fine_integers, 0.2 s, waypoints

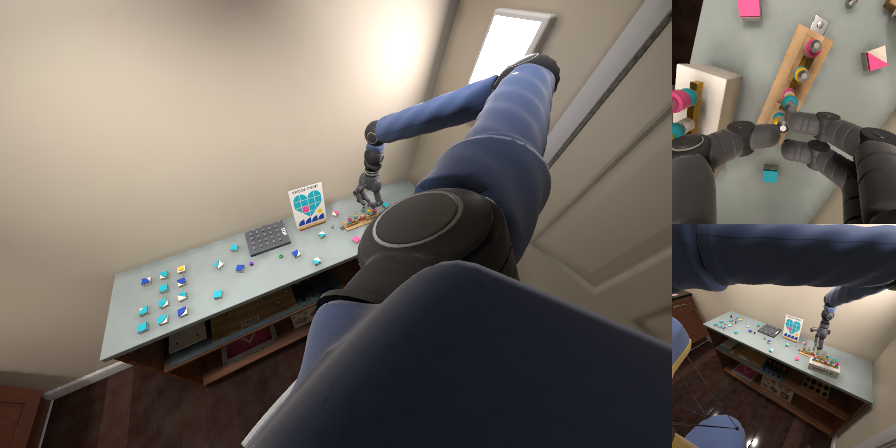R 389 -849 111, 0 1 -100, 98 -21 0, 3, tips 0 -15 159, 15 12 161, -15 8 159. Base. Head -58 48. Camera 93 -79 879, 35 -57 -75, -85 -52 0
38919,-84923,11118,-24401,-19698,-22,282,0,-1519,15860,1517,1226,16060,-1517,800,15888,0,0,0,-10209,8371

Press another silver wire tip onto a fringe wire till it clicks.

38040,-87312,10117,-25204,-18762,129,38,0,-1262,15732,1517,836,15859,-1517,866,15912,3,-3,-2,-10203,8370
